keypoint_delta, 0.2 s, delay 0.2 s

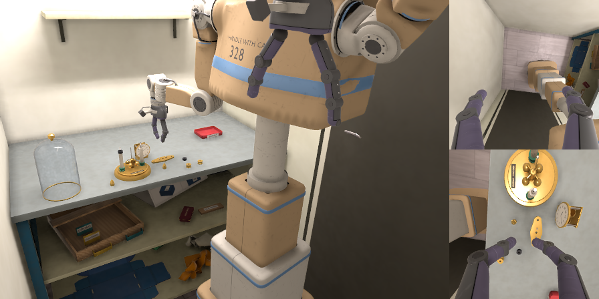R -254 572 1314, 0 100 0, -62 0 78, 26, tips 0 -22 146, 0 21 146. L 98 139 465, 0 100 0, -64 0 76, 126, tips 0 75 146, 0 -74 147. Base. Camera 1507, 2 43 90, 100 -4 0

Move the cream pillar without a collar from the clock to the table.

R434476463502499494497500501t500500500i500500500 L500500500499500500499500500 B500500500
